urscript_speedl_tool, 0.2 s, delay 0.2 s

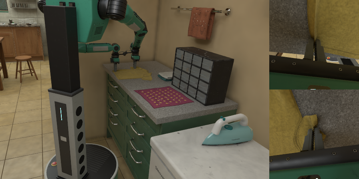R 28 560 1950, 1 100 0, -34 0 94, 4. L -151 560 1825, 1 100 0, 34 0 -94, 4. Base. Camera 1485, 2 38 93, 100 -5 0

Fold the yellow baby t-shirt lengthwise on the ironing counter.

speedl(in_tool([0.000, -0.005, 0.000, 0.04, 0.03, 0.00]), a=5) # right
rq_move(241) # right
speedl(in_tool([-0.003, 0.010, 0.000, 0.00, 0.00, 0.00]), a=5) # left
rq_move(240) # left
set_base([0.000, 0.000, 0.00])
